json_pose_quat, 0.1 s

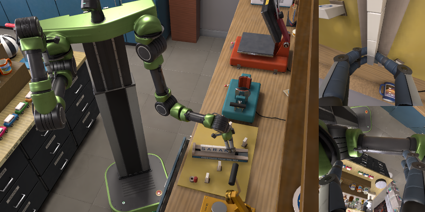R 230 -251 1617, 0 0 -100, 100 0 0, 126, tips 0 -75 146, 12 74 147, -12 74 147. L 410 549 937, 34 20 -92, -87 43 -23, 9, tips 0 14 144, 12 -12 146, -12 -13 146. Base. Camera 1437 -14 2437, -70 12 -70, 26 96 -8
{"right": {"position": [0.230, -0.251, 1.617], "rotation": [0.001, -0.707, -0.707, 0.001], "gripper": 0.126, "thumb": [0.000, -0.075, 0.146], "index": [0.012, 0.074, 0.147], "middle": [-0.012, 0.074, 0.147]}, "left": {"position": [0.410, 0.549, 0.937], "rotation": [0.203, -0.532, 0.822, -0.008], "gripper": 0.009, "thumb": [0.000, 0.014, 0.144], "index": [0.012, -0.012, 0.146], "middle": [-0.012, -0.013, 0.146]}, "base": [0.000, 0.000, 0.000]}

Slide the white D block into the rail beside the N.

{"right": {"rotation": [0.001, -0.707, -0.707, 0.000]}, "left": {"position": [0.411, 0.549, 0.960], "rotation": [0.202, -0.528, 0.825, -0.009], "gripper": 0.013, "thumb": [0.000, 0.017, 0.144], "index": [0.012, -0.014, 0.146], "middle": [-0.012, -0.016, 0.146]}}
